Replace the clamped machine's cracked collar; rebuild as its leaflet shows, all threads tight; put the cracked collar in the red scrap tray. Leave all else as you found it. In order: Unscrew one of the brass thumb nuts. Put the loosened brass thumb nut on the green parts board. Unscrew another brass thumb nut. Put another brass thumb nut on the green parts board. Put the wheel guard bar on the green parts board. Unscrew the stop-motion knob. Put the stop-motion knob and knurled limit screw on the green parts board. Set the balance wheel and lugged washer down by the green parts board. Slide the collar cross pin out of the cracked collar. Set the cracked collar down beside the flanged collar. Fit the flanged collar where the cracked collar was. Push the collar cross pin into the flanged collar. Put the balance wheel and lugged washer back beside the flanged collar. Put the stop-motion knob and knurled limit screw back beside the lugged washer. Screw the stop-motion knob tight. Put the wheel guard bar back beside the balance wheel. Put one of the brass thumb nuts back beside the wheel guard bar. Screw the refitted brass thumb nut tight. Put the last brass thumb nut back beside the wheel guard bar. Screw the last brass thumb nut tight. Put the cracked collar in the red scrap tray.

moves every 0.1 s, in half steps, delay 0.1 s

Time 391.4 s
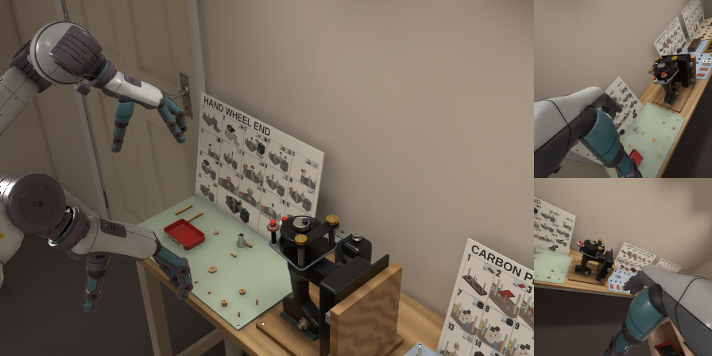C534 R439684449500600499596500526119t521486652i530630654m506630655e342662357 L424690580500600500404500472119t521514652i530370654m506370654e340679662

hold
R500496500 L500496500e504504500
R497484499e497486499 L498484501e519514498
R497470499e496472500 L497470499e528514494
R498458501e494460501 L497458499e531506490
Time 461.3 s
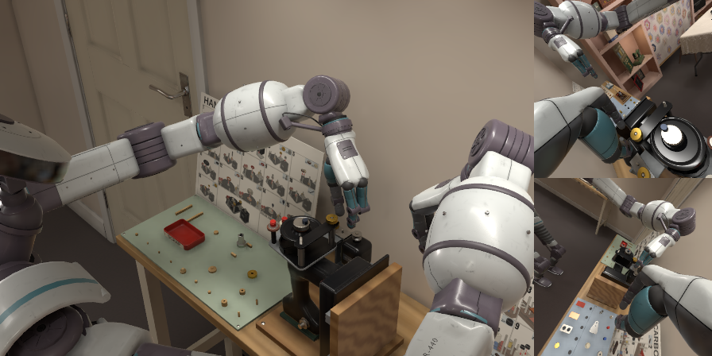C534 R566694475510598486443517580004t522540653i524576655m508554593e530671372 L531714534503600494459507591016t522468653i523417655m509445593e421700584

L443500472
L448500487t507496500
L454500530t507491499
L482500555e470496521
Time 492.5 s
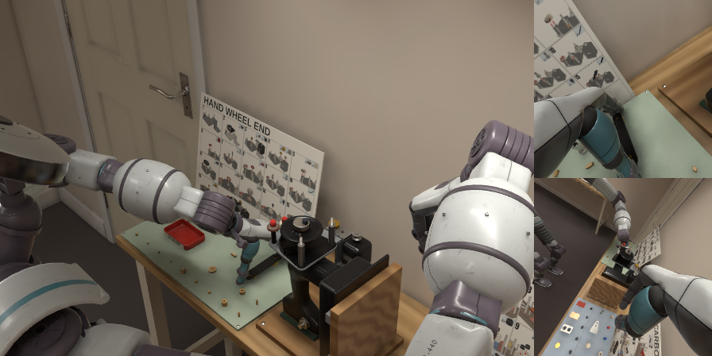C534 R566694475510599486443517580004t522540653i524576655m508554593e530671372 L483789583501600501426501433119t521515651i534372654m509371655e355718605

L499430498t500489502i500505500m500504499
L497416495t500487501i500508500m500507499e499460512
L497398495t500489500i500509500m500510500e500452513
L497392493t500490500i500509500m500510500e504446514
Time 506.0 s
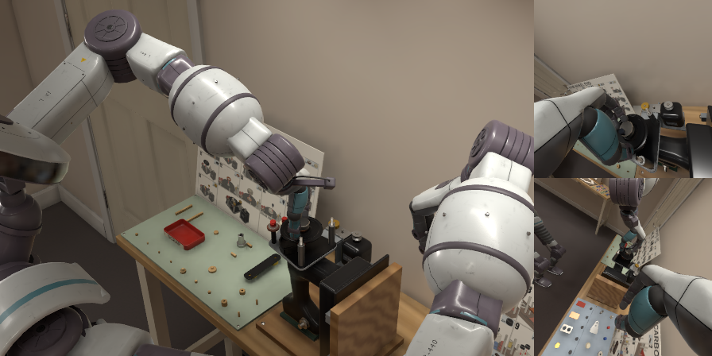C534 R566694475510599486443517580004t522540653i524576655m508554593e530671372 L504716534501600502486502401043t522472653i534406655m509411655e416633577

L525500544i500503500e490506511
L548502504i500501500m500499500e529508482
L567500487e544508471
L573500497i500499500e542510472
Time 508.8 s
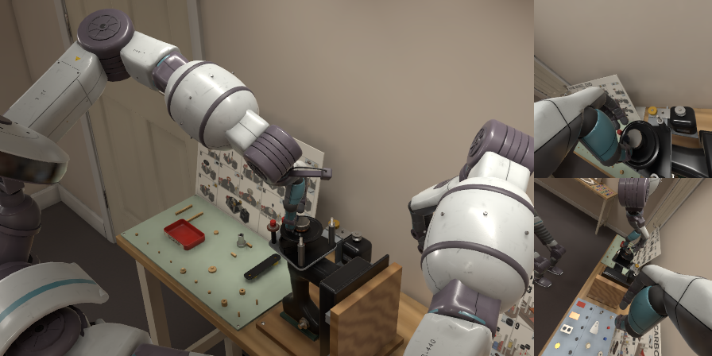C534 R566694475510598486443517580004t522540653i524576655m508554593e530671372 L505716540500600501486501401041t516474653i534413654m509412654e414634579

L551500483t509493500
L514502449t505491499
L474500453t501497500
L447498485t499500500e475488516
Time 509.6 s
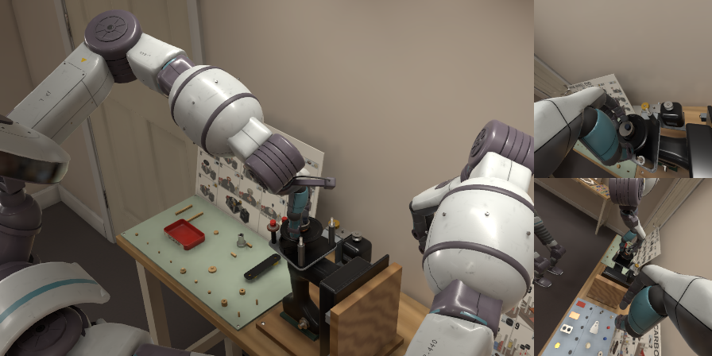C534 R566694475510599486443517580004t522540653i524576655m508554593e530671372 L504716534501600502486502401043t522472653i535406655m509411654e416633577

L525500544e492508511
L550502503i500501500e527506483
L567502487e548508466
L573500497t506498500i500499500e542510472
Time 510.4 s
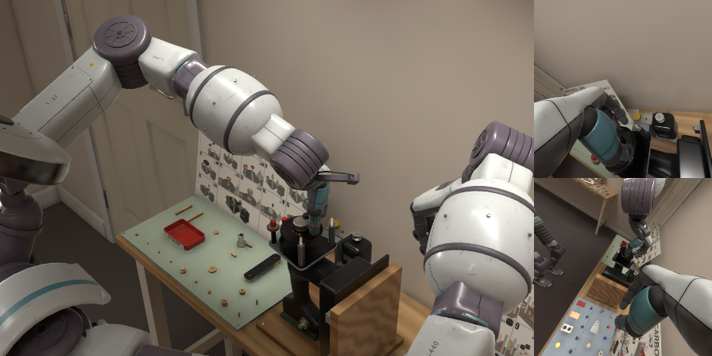C534 R567694475510599486443517580004t522540653i524576655m508554593e530671372 L515716535500600501486501401040t523472653i534412654m509412654e422636573

L432498505e459488530
L428500507e457490531
L454500528t499501500i499503500m500505499e459496530
L487502557i499507500m500501500e463506530
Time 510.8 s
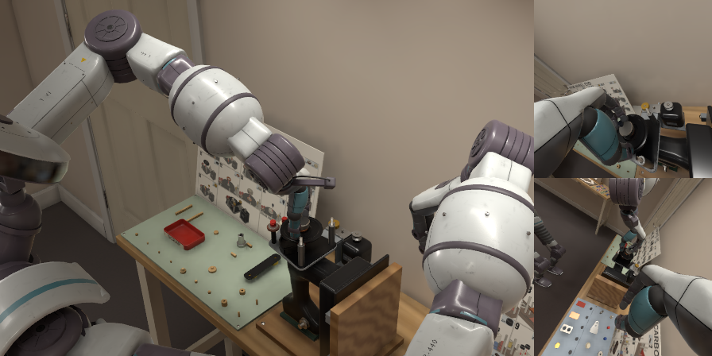C534 R566694475510599486443517580004t522540653i524576655m508554593e530671372 L504716534501600502486502401043t522472653i535406655m509411654e416633577

L525500544e492508511
L550500503i500501500m500499500e527506483
L567504487e546510470
L573502497t506497500i500499500e544512471
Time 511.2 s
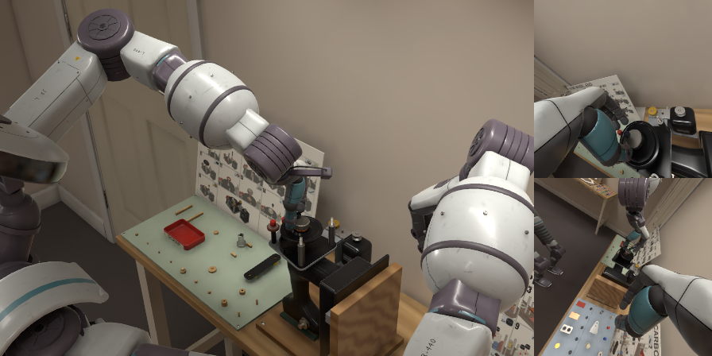C534 R566694475510598486443517580004t522540653i524576655m508554593e530671372 L505716540500600501486501401042t516475653i534413655m509412654e414634579

L551502483t508492500e537506471
L516502449t505491500e534498469
L494500445t501498500e522494476
L493496470t499500500
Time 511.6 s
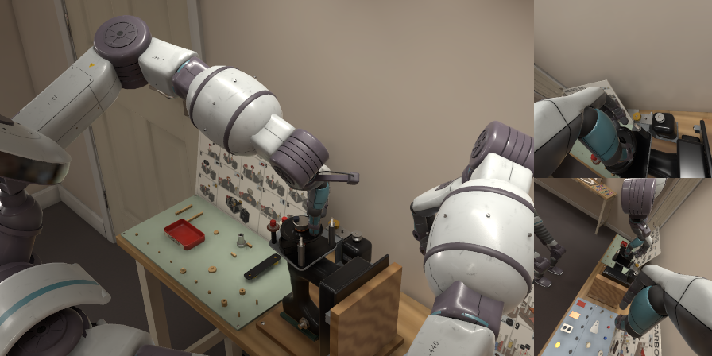C534 R567694475510599486443517580004t522540653i524576655m508554593e530671372 L515716535500600501486501401039t523472653i534412655m509412654e422636573

Lt498501500
hold
L498500501m499506499
L478500506
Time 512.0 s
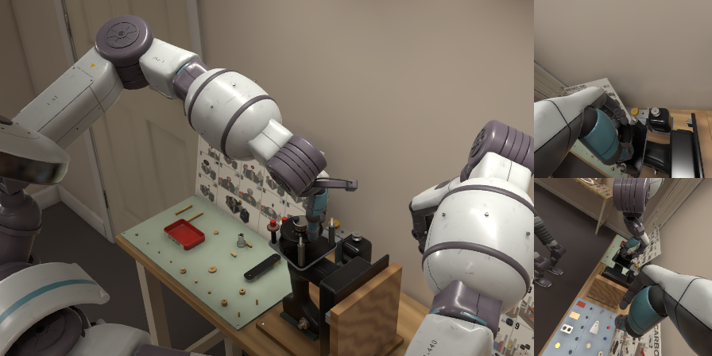C534 R566694475510599486443517580004t522540653i524576655m508554593e530671372 L515716531500600502486502401041t521472653i534412655m510408655e423635572

L450500512m499506499
L431500512m499507498
L427500505m499510498e457490531
L453498526m499507498e460492528
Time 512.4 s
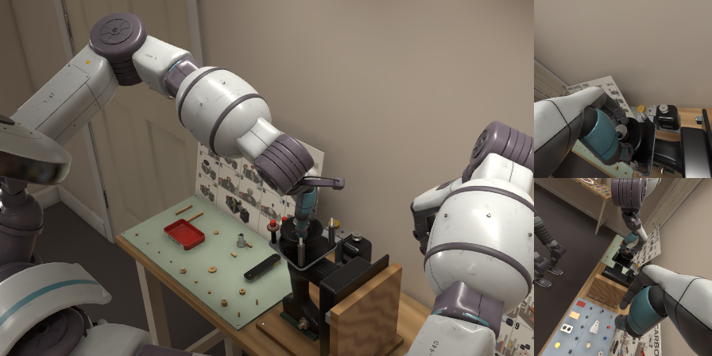C534 R567694475510599486443517580004t522540653i524576655m508554593e530671372 L507716533501600502486502401042t521472653i534410655m509410655e418635576

L488500554i499506499m500499500e463500529
L525502544m500496501e492508511
L551502505i500501500e529508482
L567502487e544508471
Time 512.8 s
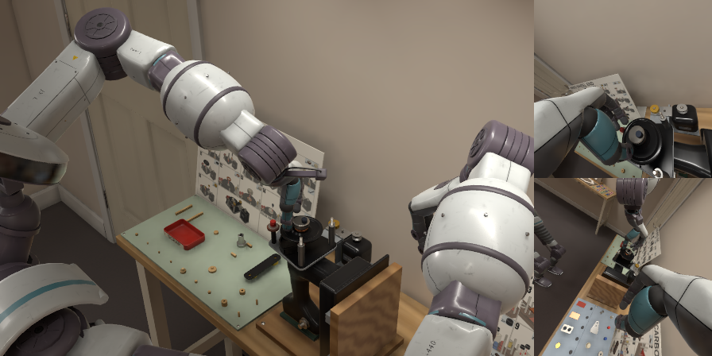C534 R566694475510599486443517580004t522540653i524576655m508554593e530671372 L503716541500600501486502401039t521472653i534412655m509414654e412634581

L573500497t506498500e542510472
L551500481t509492500e537506471
L514502449t506490499e534498469
L474502453t501497500e508494489
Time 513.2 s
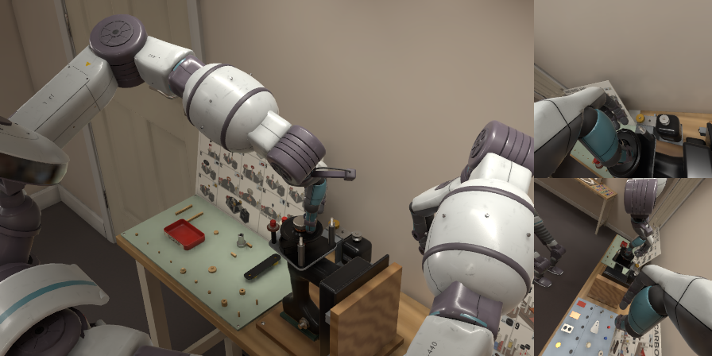C534 R566694474510599486443517580004t522540653i524576655m508554593e530671372 L514716539500600501486501401043t520476654i534412655m509412655e420636575

L448496487t499500500e475488516
L433496507t498502500i500499500m500502499e457488531
L427498505m500507498e457490531
L453500526e458498533
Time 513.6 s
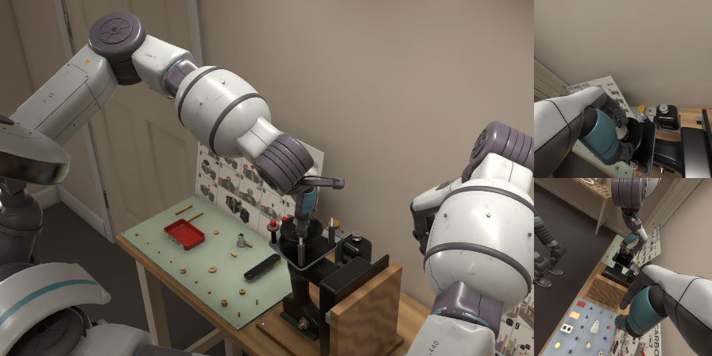C534 R566694475510599486443517580004t522540653i524576655m508554593e530671372 L507716533501600502486502401042t522472653i535410655m509409655e418634576

L487502557i498507499m500501500e462504531
L526502545
L551502505i500501500
L566502485m500499500
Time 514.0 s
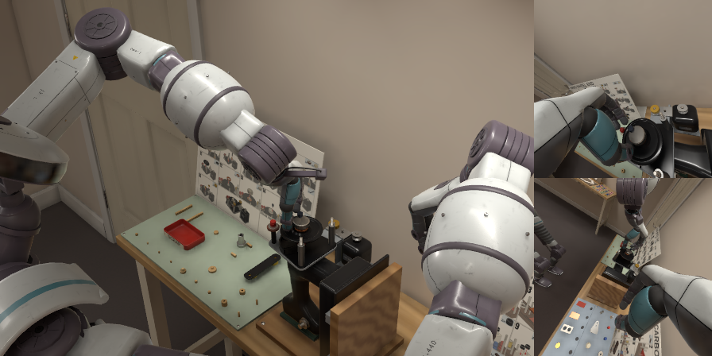C534 R566694475510598486443517580004t522540653i524576655m508554593e530671372 L503716541501600501486501401040t521472653i533412655m509412654e412634581

L573500495t506497500
L551500483t509492500e537502470
L515502451t506491500e531492468
L474500453t501498500
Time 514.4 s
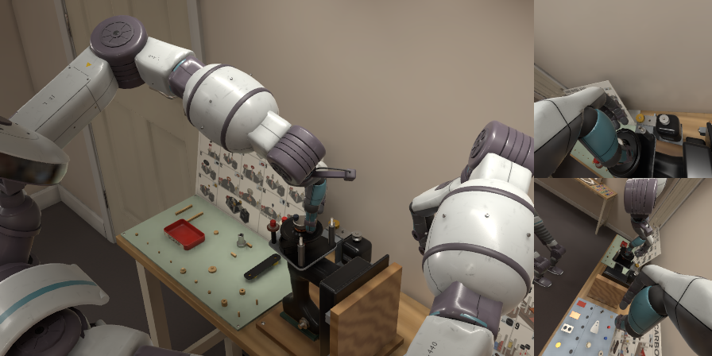C534 R566694474510599486443517580004t522540653i524576655m508554593e530671372 L515716538499600501486501401041t521474653i534412655m509411654e421636575

L447496485t499500500
L432496505t498501500
L428500507m499507499
L454500528t499501500m499505499e457494531
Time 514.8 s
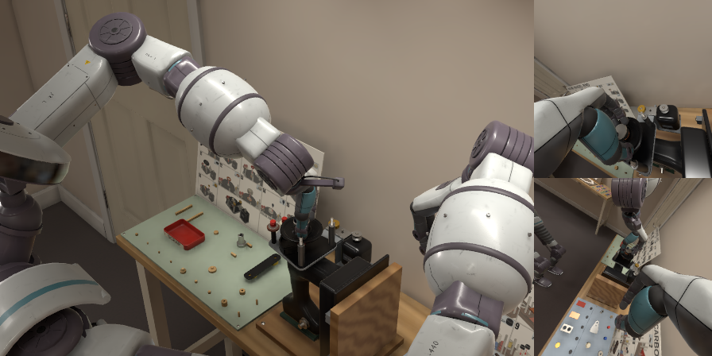C534 R566694475510599486443517580004t522540653i524576655m508554593e530671372 L507716533501600502486502401042t522471653i535409655m509408655e418634576

L487502557m500501500e461500529
L525500544e491504509
L550502503e531508481
L567500487e546508470
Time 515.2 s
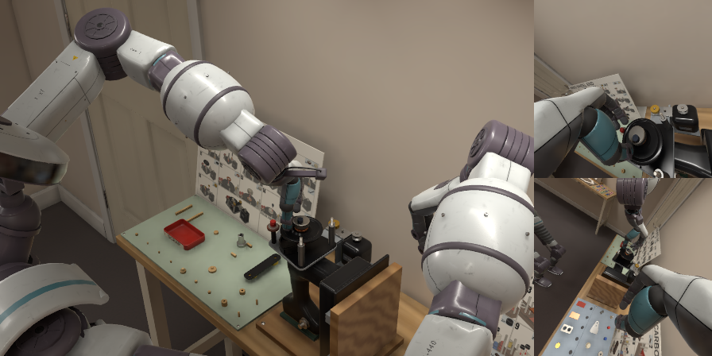C534 R566694475510598486443517580004t522540653i524576655m508554593e530671372 L503716541500600501486501401040t521472653i534412655m509412654e412634581

L573500497t506498500e542510472
L551502481t508492500e537506471
L514502449t505490499e534498469
L474498453t501497500e508494489
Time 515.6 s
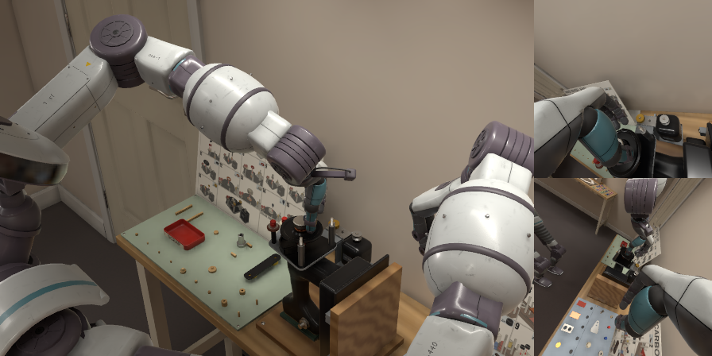C534 R566694474510599486443517580004t522540653i524576655m508554593e530671372 L515716538499600501486501401042t521474653i534412655m509412654e420636575

L447496485t499500500e476490515
L432498505e457488531
L428500507t499501500m499507498e455490532
L454500528t499501500m499505499e460500532
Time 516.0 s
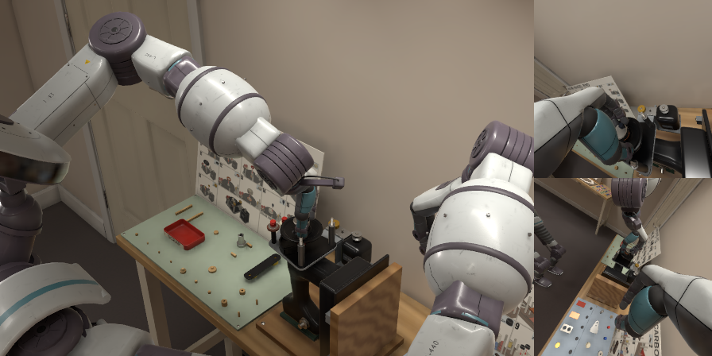C534 R566694475510599486443517580004t522540653i524576655m508554593e530671372 L507716533501600502486502401042t522471653i535409655m510408655e418634576

L489500556m500501500e462504531
L525500544m500499500e492508511
L550502503e529508482
L567502487e547506467
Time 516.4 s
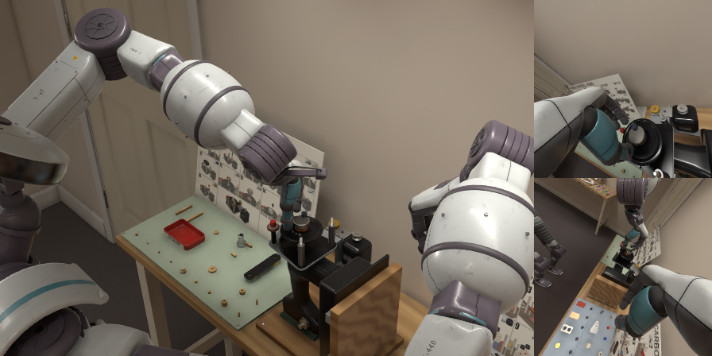C534 R566694475510598486443517580004t522540653i524576655m508554593e530671372 L503715541501600501486501401039t521472653i534412655m509412654e412634581

L573502497t506498500e545508468
L551502481t509492500
L514502449t506490500
L474500453t501497500
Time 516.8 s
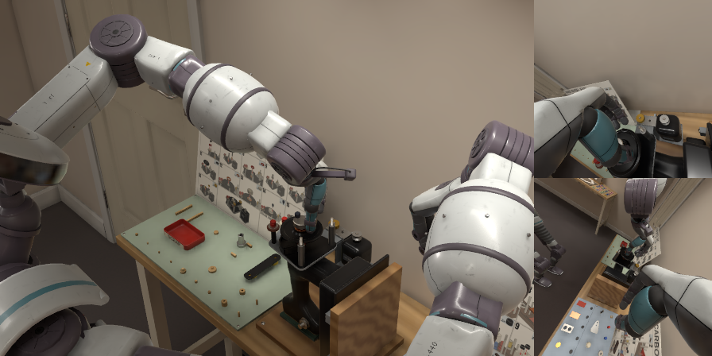C534 R566694474510599486443517580004t522540653i524576655m508554593e530671372 L515716538499600501486501401042t521474653i534412655m509412654e420636575

L448496487t499500500
L433496507t498502500e457488531
L428498507m499507499e456486529
L454500528e460492528
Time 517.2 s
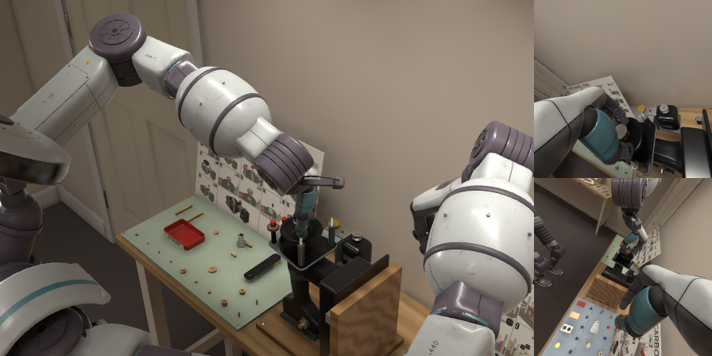C534 R566694475510599486443517580004t522540653i524576655m508554593e530671372 L507716533501600502486502401042t522471653i534409655m509409655e418635576

L488502554m500501500e463504530
L525502544e492508511
L550502503m500499500e529508482
L567502487e546510470
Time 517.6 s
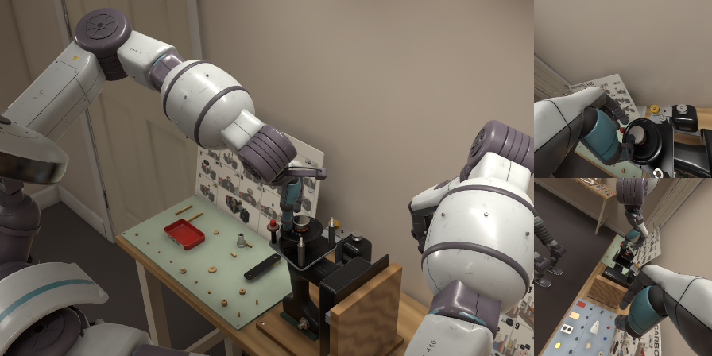C534 R566694475510598486443517580004t522540653i524576655m508554593e530671372 L503715541501600501486501401040t522472653i534412655m509412654e412634581

L573500497e544512471
L550500483t508492500e537502470
L514502449t505491499
L474500453t501497500
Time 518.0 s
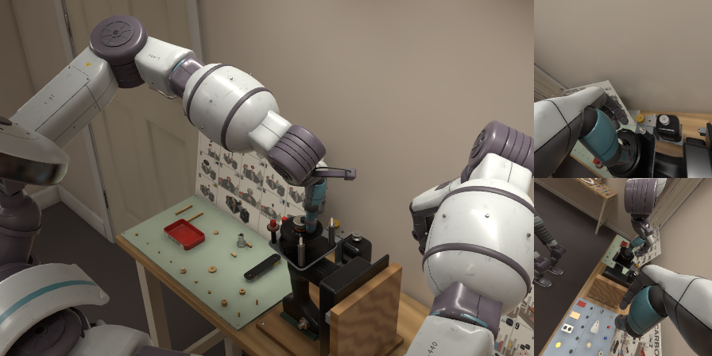C534 R567694474510599486443517580004t522540653i524576655m508554593e530671372 L515716538499600501486501401042t521474654i534412655m509412654e420636575

L447496485t499500500
L433496507t498501500
L428498507t499501500m499507499e458488528
L454500528e458492528
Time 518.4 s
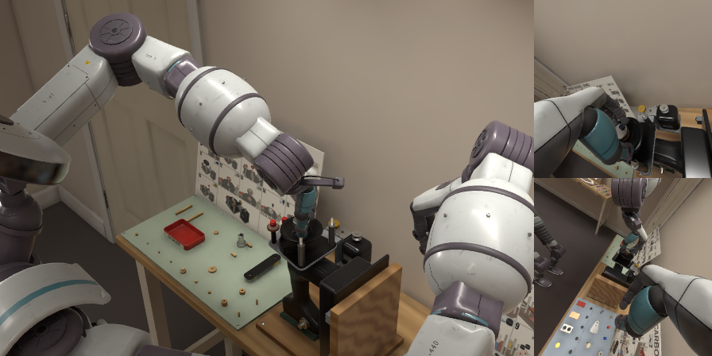C534 R566694475510599486443517580004t522540653i524576655m508554593e530671372 L507715533501600502486502401042t522471653i534409655m509409655e418635576

L489500556i499506499m500501500e462504531
L527502543e492508511
L550502503i500500499m500499500e529506482
L567502487i500499500e547506467
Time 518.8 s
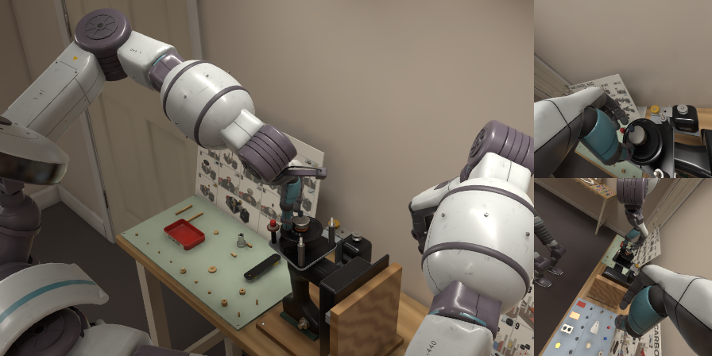C534 R566694475510599486443517580004t522540653i524576655m508554593e530671372 L503715541501600501486501401039t521472653i533413655m509412655e412634581

L572500499e542510472
L551502496t505492499e531506477
L515502475t502493499
L477502473t500498500
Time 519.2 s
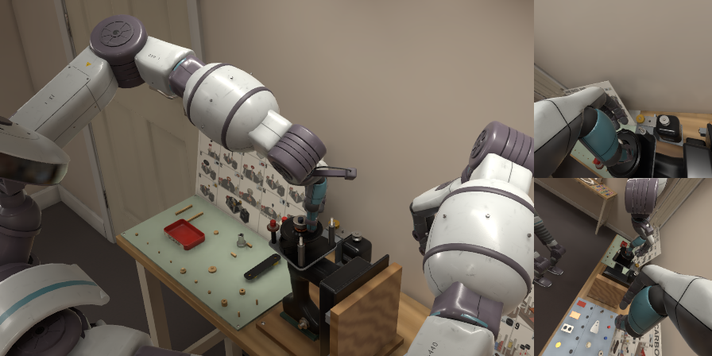C534 R567694474510599486443517580004t522540653i524576655m508554593e530671372 L515715539499600501486501401041t522473653i534411655m509412655e420636575

L448498489t499501500
L454498501
L479500503
hold
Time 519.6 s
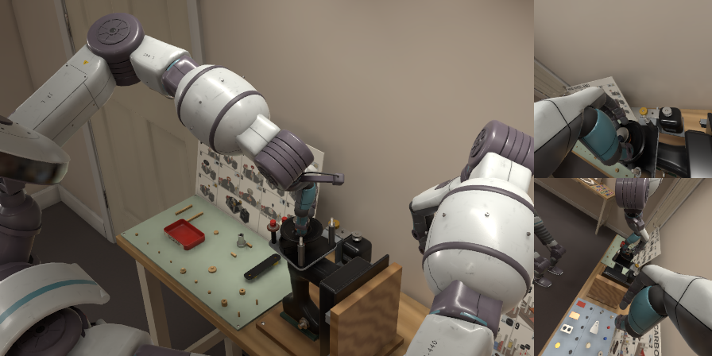C534 R566694475510599486443517580004t522540653i524576655m508554593e530671372 L508715536501600502486502401040t522472653i534412655m509412655e418635577

L504502500t500499500i500501500m500501500
Lt500496500i500504500m500505500
Li500505500
Lt500496500i500505500m500505500
